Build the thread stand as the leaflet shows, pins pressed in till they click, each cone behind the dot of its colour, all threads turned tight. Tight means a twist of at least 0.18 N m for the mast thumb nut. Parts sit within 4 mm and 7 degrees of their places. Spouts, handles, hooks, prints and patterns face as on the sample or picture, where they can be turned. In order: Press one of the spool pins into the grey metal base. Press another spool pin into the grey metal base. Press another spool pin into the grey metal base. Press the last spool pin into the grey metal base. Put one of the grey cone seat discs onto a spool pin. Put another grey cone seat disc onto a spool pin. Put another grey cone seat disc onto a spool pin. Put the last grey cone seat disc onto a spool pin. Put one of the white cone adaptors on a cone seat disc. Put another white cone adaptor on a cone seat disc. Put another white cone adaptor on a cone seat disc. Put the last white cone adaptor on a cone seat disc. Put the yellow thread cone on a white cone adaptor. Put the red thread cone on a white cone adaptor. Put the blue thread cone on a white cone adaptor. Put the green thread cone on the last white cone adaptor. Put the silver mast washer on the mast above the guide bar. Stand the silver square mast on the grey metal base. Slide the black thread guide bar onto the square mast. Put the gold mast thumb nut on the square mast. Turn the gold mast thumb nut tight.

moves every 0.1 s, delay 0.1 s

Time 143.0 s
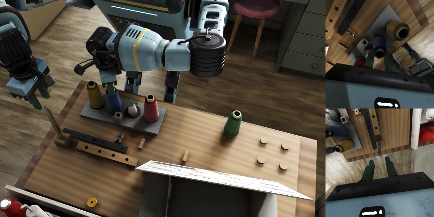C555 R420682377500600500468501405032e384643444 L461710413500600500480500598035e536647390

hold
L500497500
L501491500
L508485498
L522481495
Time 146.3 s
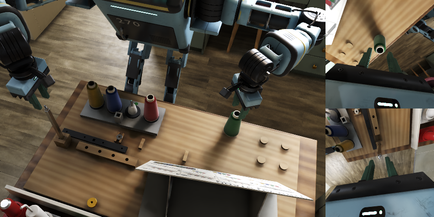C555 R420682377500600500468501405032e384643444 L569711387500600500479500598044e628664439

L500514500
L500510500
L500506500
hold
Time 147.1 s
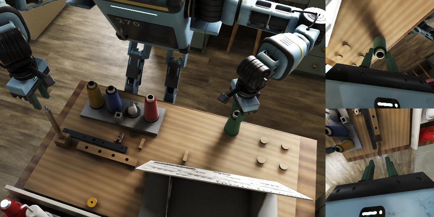C555 R420681377500600500469501405032e384643444 L569716387500600500479500598025e628665439

hold
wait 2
L500491500
L498480501
L490467502
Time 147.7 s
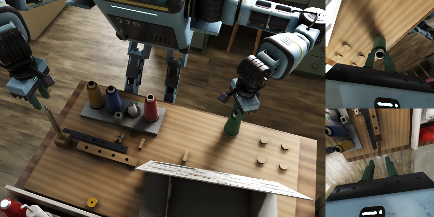C555 R420682377500600500468501405032e384643444 L569713387500600500479500598025e628664439

L480459504
L469460505
Re501500500 L461466507e483481469
L454472509
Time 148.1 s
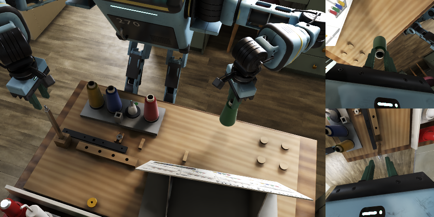C555 R420681377500600500468501405032e384643444 L558697390500600500479500598025e622659428

L452476509
L450482510
L449484510
L448485509e462475468
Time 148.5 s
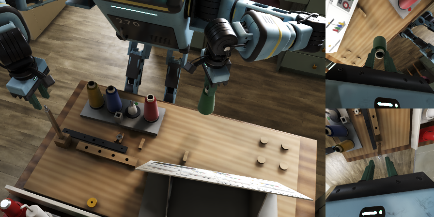C555 R420682377500600500468501405032e384643444 L537687394500600500479500598025e609649412

L448486509e458474471
L448486510e455476474
L449486510e452479477
L448487509e451481480
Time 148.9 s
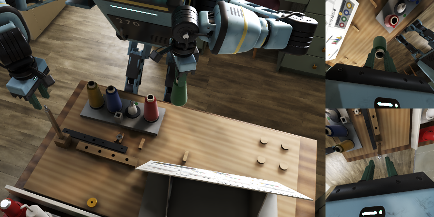C555 R420682377500600501469501405032e384644444 L514681399500600500479500598025e588638400

L448489509e449482484
L447495510e448485487
L448503509e449489490
L456516508e456499491
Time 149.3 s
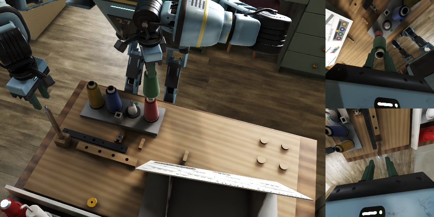C555 R420682377500600500468501405032e384643444 L491678404500600500480500598025e565632395

L466527506500499500500e466507492
L481528503e480509494
L494521501
L500512500
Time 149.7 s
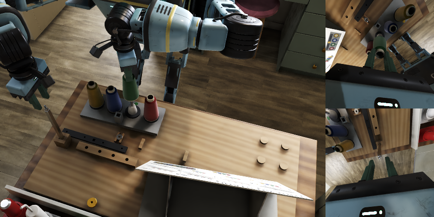C555 R420681377500600500469501405032e384643444 L478688407500600500479500598025e555635392

hold
hold
hold
L500505501
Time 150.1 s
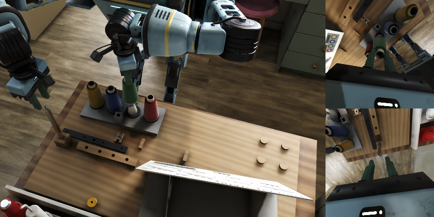C555 R420682377500600500468501405032e384643444 L478690407500600500479500598025e555635392

L500512501
L500518500
L500521500
L501523500
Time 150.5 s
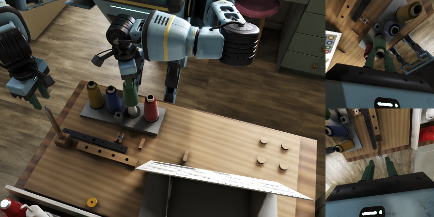C555 R420682377500600500468501405032e384643444 L478697407500600500479500598025e555639390

L501525500e499510497
L501524500e500510497
L500521500e499510497
L500515500e499507498
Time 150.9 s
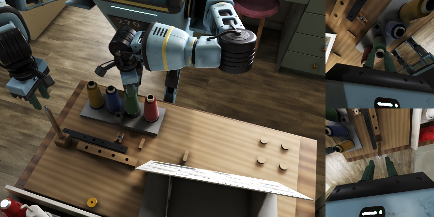C555 R420681377500600500468501405032e384643444 L478708407500600500479500598025e554644389

L500508500
L500503500
hold
hold
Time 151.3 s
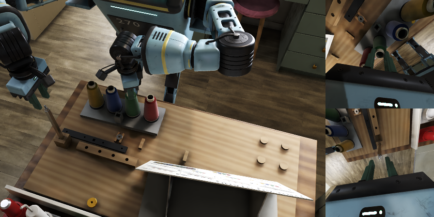C555 R420681377500600500468501405032e384644444 L478710407500600500479500598025e554645389

L500500500
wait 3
L500500500500500500510
hold
hold
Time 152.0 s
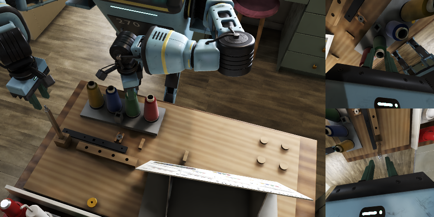C555 R420682377500600500468501405032e384644444 L478710407500600499479500598035e554645389

hold
hold
L500493499
L499486496501501500500
L493485483500503500500
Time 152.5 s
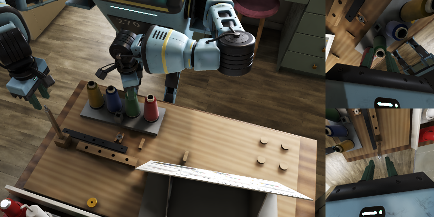C555 R420682377500600500469501405032e384644444 L478707406500600500479500598035e555644389

L487489467500505500500
L483500457500505500500e487506498
L483514455500505500500e485511497
L485529461499505500500e485519495
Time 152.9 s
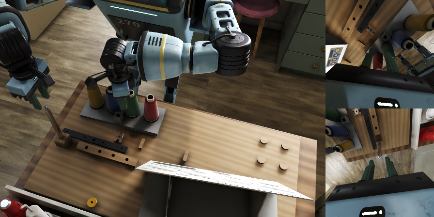C555 R420682377500600500468501405032e384644444 L471707390500600501487499599035e550646388

L489540470499505500500e487523496
L493546481499505500500e488526496
L496548489499505500500e492526497
L498539495e495521498
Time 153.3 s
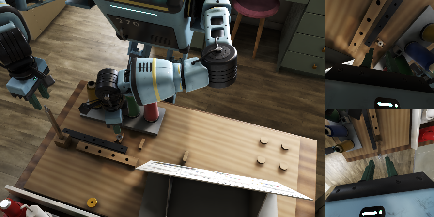C555 R420682377500600501468501405032e384644444 L467726381501600501494499600035e544658387

L499523498499502501500e497512499
L500515501e501507500
L500505500
L500501500500500500500
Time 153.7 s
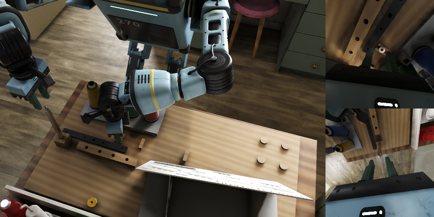C555 R420681377500600500469500405032e384643444 L467732380500600500496500600035e544661387

hold
hold
L500503501
L500509504
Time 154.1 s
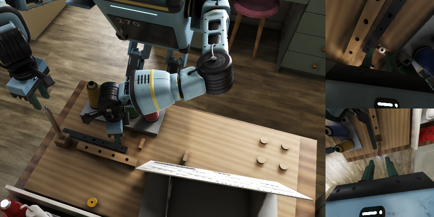C555 R420682377500600500469501405032e384643444 L467733380500600500496500600035e544661387

L499513505
L499513504
L500510502
L500506501
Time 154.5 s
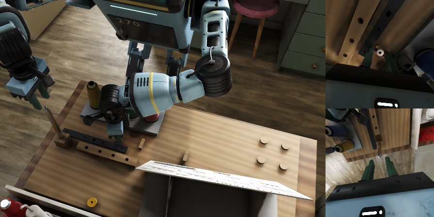C555 R420682377500600500468501405032e384643444 L467739382500600500496500600035e543664387

L500503500500500500465
hold
hold
hold
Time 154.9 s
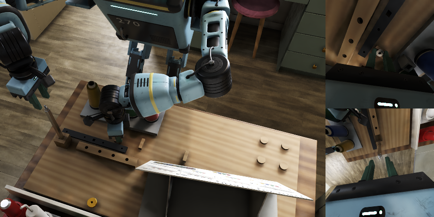C555 R420682377500600500468501405032e384643444 L467739382500600500496500600020e543664387

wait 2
R500509501 L502496500
R500518501 L505488499501499500500
R500525501 L516480495500497500500
R500527500 L529479493500496500500e530485500
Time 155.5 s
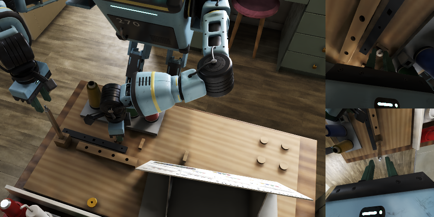C555 R420688378501600500469501405032e382647444 L470734381500600500494500600020e547662386

R501528500 L538480490500496500500e539484502
R501525500 L542481489501496500500e540488504
R500516500 L543481488501496500500e542489507
R499509500500500500468 L543483488500496500500
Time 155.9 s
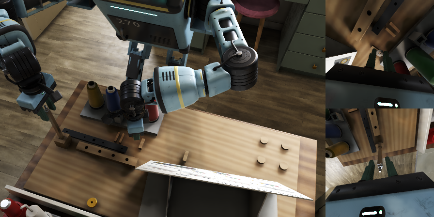C555 R420699378500600501469501405032e380652444 L488725376500600500488500599020e564656388

R500503500 L543483488500496500500
L543484489500496499500
L539484489500496500500
L535488490500497500500
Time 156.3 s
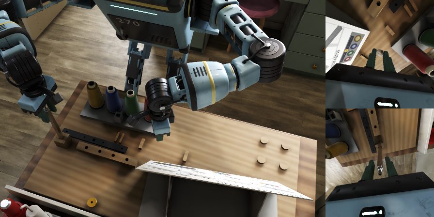C555 R420699378501600500469501405019e380652444 L506718370499600500482500598020e581654393

L526495492500497499500
R500500500 L516501495e511499505
L507503498500499500500e504499502
Le501500500
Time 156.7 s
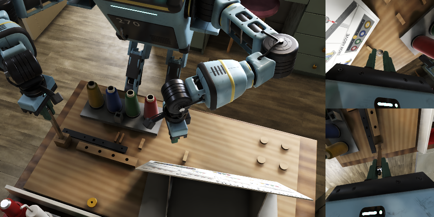C555 R420699378501600500469500405011e380653444 L514717367500600500479500598020e587654396

hold
hold
R500492500
R500484500
R500478500
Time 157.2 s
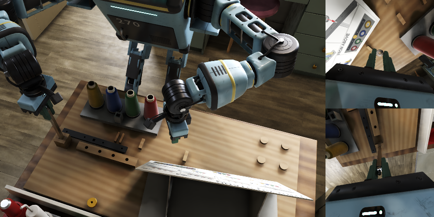C555 R420697378501600500469500405011e381651444 L514717367500600500479500598020e587654396

R502477501
R512477506e506485499
R524480511
R536485516
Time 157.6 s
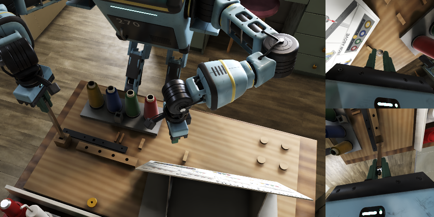C555 R423687379500600500468500405011e383646444 L514717367500600500479500598020e588654396

R544491519
R546494520
R545495521500499500500e517491492
R546495521e519490492
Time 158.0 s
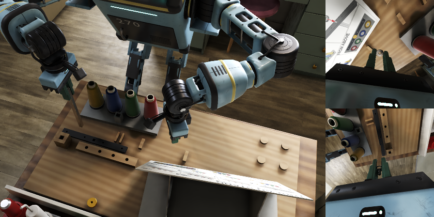C555 R442683387500600500469500405011e389642441 L514717367500600500479500598020e588654396

R545494520e521490492
R543495519
R538498517
R528502512
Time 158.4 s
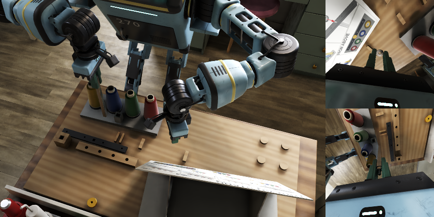C555 R462681396500600500469500405011e398639437 L514717368500600500479500598020e588654396

R516505508
R507504504
hold
hold
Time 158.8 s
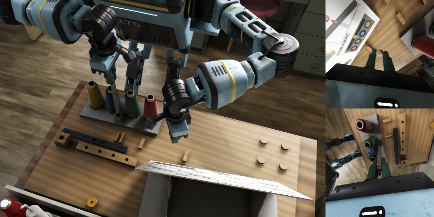C555 R468683399500600500469500405011e401640436 L514717368500600500479500598020e588654396

R501501499500498500500
R501501498500497500500
R501501498500498500500
R500500499500499500500
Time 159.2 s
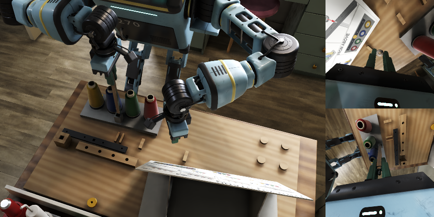C555 R469683399500600500472500404011e401640435 L514717368500600500479500598020e588654396

hold
hold
R498505501
R497510501
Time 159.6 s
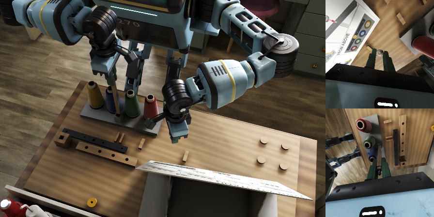C555 R468684398500600500472500404011e401640435 L514717368500600500479500598020e588654396

R497511500
R498509500
R499507500
R500508500
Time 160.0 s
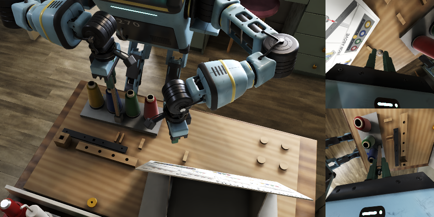C555 R467688399500600500472500404011e399643435 L514717367500600500479500598020e588654396

R500511500
R500513500
R500513500e500503499
R500511500
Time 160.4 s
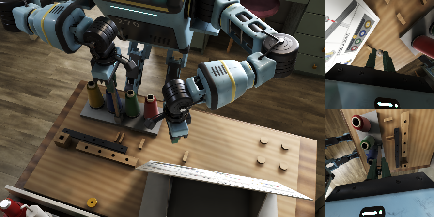C555 R467693399500600500473500404011e399645435 L514717368500600500479500598020e588654396

R500509500
R500507500
hold
hold
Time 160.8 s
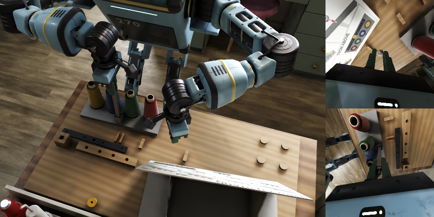C555 R467695399500600500472500404011e399646434 L514717368500600500479500598020e587654396

R500500499
hold
hold
hold
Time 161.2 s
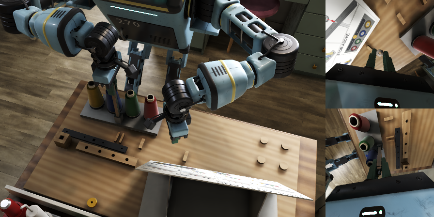C555 R467695399500600500472500404011e399646434 L514717368500600500479500598020e588654396

R500500500500500500514
hold
hold
hold
hold
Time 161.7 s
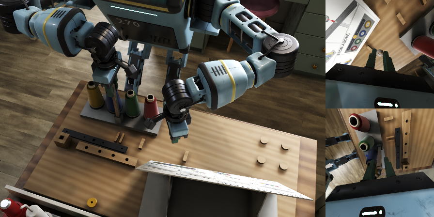C555 R467696399500600500472500404025e399646434 L514717368500600500479500598020e588654396

R498496501
R494492503500500500505
R481496507
R466504511500501500500
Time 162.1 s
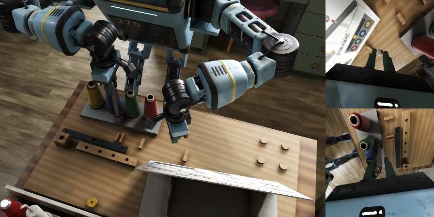C555 R465693399500600500472500404030e395645436 L514717367500600500479500598020e588654396

R456512511e461506520
R454518508500501500500
R464522492
R478524472500501500500
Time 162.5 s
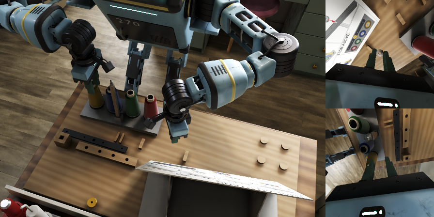C555 R447699403501600500471500404030e380650444 L514717368500600500479500598020e587654396

R494525460 L501500499
R505527458500501501500
R508534465500501501500e525516482
R507542474e519519487
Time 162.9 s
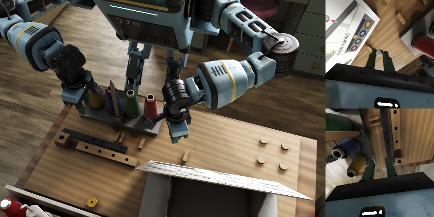C555 R445711387500600501470501405030e388658438 L514717367500600500479500598020e588654396

R504545483499501500500e513523491
R502544489e508523495
R502536495e506518497
R501525498500501500500
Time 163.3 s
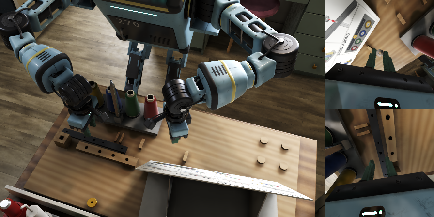C555 R446731380500600500469500405030e392667435 L514717367500600500479500598020e588654396

R501512499
hold
R500500500
hold
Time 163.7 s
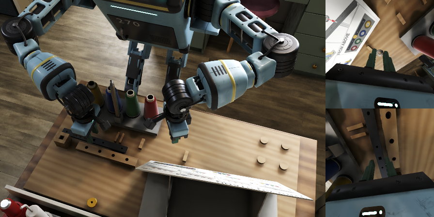C555 R446735380500600500468500405030e393669435 L514717367500600500479500598020e588654396

R500500500
R501505500
R501510501
R501512501
R500512500
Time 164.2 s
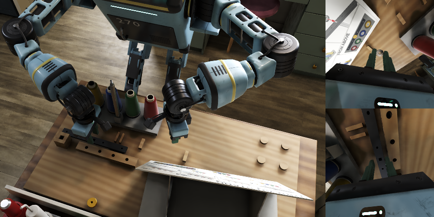C555 R447738380500600500468500405030e393671435 L514717367500600500479500598020e588654396

R500510499
R500507499
R500504500
hold
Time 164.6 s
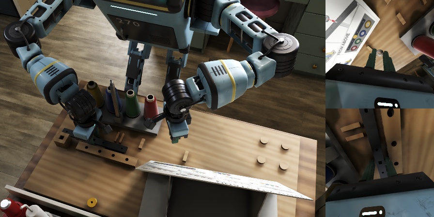C555 R447742380500600500468500405030e394673435 L514717367500600500479500598020e588654396

R500502500500500500470
hold
hold
hold
